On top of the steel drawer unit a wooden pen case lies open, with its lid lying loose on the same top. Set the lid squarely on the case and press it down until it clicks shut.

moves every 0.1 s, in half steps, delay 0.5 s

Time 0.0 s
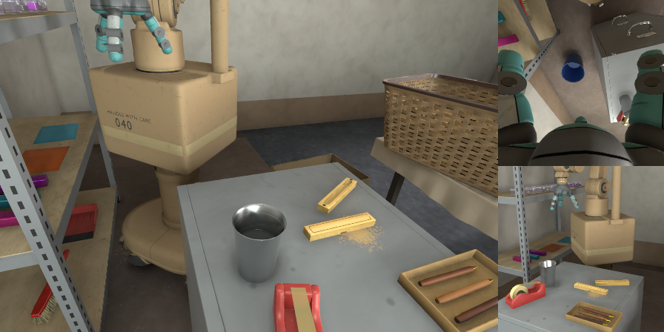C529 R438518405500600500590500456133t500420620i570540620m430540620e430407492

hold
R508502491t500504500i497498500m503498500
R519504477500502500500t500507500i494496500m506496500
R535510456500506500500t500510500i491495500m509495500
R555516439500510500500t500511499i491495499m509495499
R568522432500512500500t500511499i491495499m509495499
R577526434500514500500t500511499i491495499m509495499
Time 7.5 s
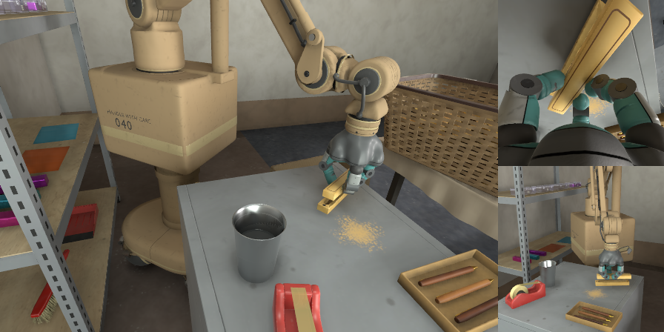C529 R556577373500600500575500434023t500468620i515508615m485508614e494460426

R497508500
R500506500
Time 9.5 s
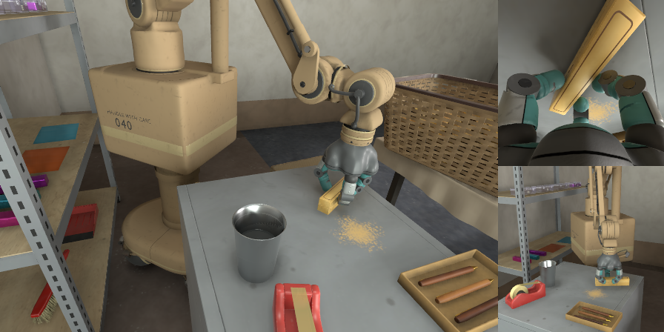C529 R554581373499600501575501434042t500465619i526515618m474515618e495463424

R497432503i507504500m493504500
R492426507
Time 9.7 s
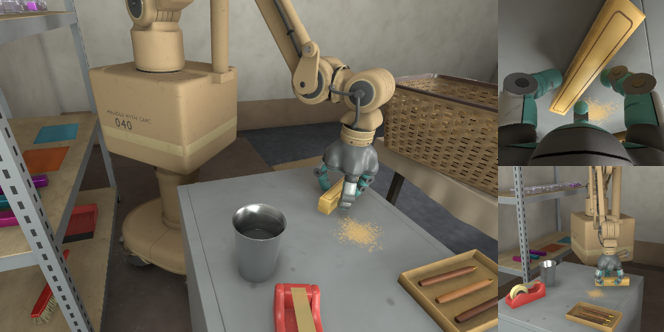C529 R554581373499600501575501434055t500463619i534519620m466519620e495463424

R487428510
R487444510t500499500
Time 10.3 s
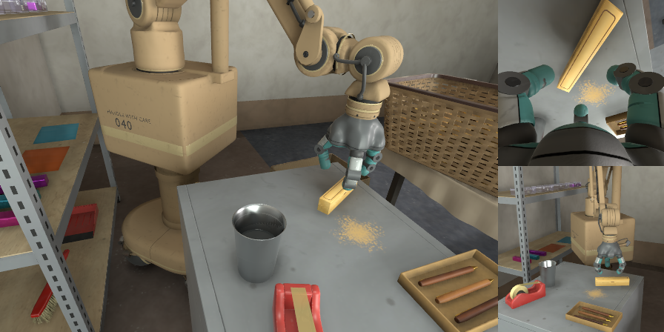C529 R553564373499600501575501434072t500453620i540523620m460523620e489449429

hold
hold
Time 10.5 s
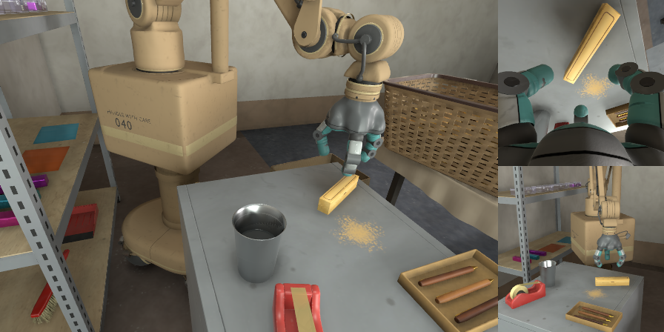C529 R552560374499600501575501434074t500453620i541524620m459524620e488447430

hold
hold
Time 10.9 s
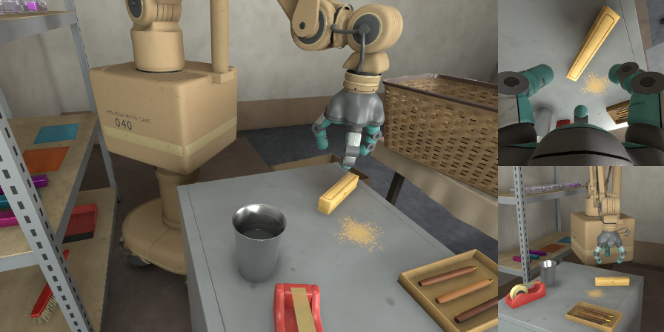C529 R551558375499600501575501434074t500453619i541524620m459524620e487445431

hold
hold
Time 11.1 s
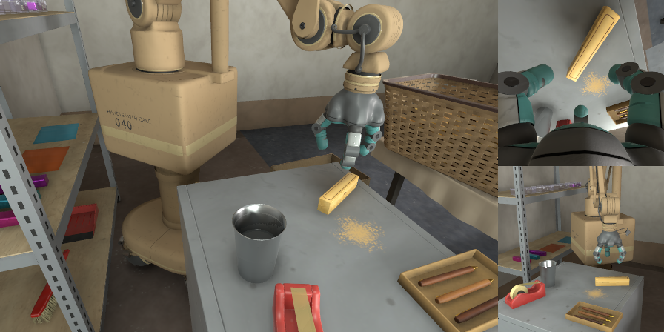C529 R551558375499600501575501434074t500453619i541524620m459524620e487445431

hold
hold
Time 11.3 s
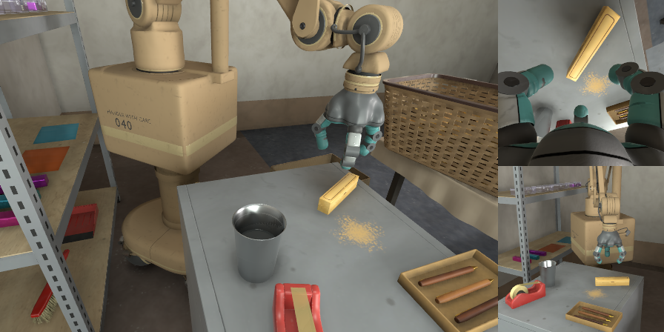C529 R551558375499600501575501434074t500453619i541524620m459524620e487445431

hold
hold
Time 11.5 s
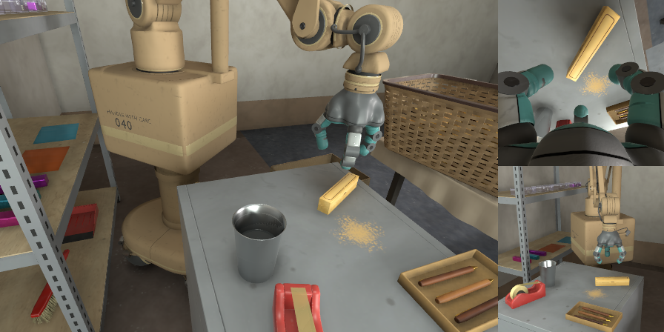C529 R551558375499600501575501434074t500453619i541524620m459524620e487445431

done
